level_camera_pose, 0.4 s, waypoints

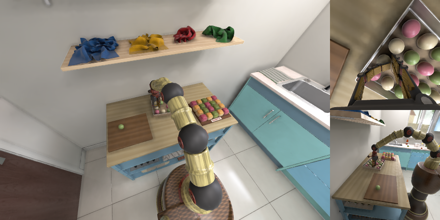R -83 851 736, 0 100 -1, 63 0 77, 44. Base. Camera 1742, 0 77 63, 100 0 0
R479713434500600499563500577044 B500500500

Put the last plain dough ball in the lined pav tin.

R474701431500600499561500579059
